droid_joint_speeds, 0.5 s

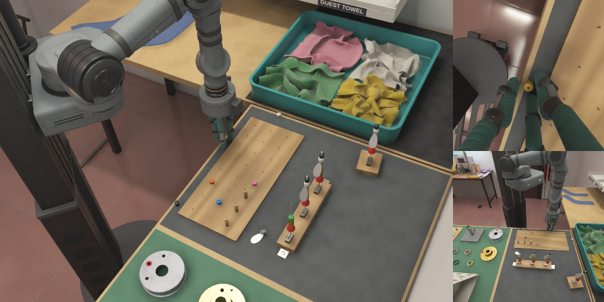R joints 70 -96 70 110 16 0 89, 399 -10 818, 0 0 -100, 98 19 0, 26. Torso joints 906. Base. Camera 185 -996 1908, 14 64 -75, 95 -31 -9

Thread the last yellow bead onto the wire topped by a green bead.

[0.01, -0.01, 0.01, -0.01, 0.00, 0.00, 0.00, 0.95, 0.000, 0.000, 0.000, 0.000]
